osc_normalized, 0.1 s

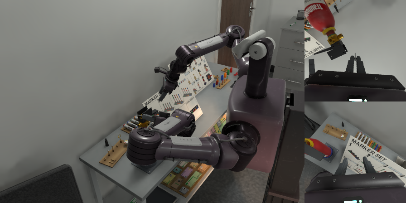R 532 -243 311, 48 1 -88, 34 -92 18, 48. L 492 26 364, 96 -25 -9, 26 80 54, 8. Base. Camera 24 903 1084, 37 -75 -54, -91 -40 -7

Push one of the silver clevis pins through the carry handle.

[-0.032, -0.123, -0.082, 0.119, -0.034, -0.196, 0.14, -0.031, -0.075, -0.096, -0.028, -0.055, -0.016, 1.00, 0.000, 0.000, 0.000]
